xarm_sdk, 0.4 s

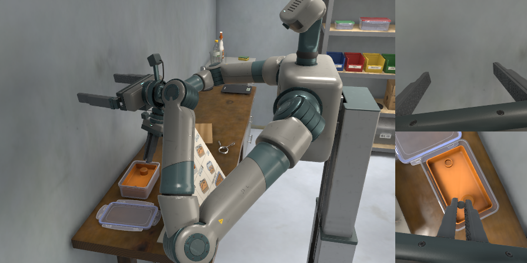R 666 -118 115, 20 33 -92, 85 -53 0, 15. L 605 306 593, 95 -31 -8, -30 -95 9, 128. Base. Camera 142 1137 907, 21 -87 -44, -97 -22 -2
right.set_servo_cartesian([666.1, -118.1, 114.7, -179.7, -22.4, 57.9])
right.set_gripper_position(98)
left.set_servo_cartesian([604.8, 306.1, 592.9, 129.8, -82.9, 32.6])
left.set_gripper_position(850)
base.move(0.0, 0.0, 0.0)

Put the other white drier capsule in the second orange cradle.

right.set_servo_cartesian([680.8, -24.7, 107.1, -179.9, -22.7, 76.2])
right.set_gripper_position(3)
left.set_servo_cartesian([604.9, 306.7, 592.8, 129.3, -83.0, 32.9])
base.move(0.0, -0.1, 0.0)
